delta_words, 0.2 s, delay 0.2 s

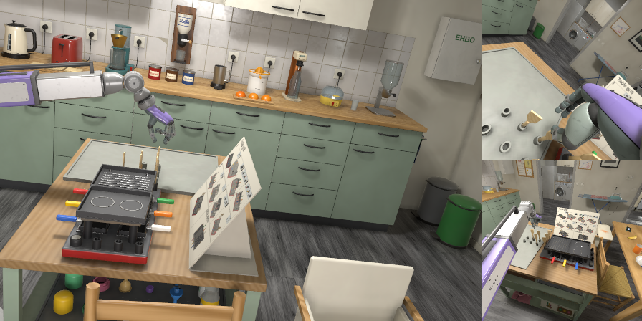R -204 545 1573, 0 100 0, 99 0 16, 23, tips 15 29 122, 24 67 123, 6 67 123, -9 31 79, -18 32 70. Base. Camera 1580, 6 34 94, 99 -17 0

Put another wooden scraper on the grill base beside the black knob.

R left 4 down 20 away 38 ccw 1 open 1t500500500i500500500m500500500r500500499l500500501 B500500500
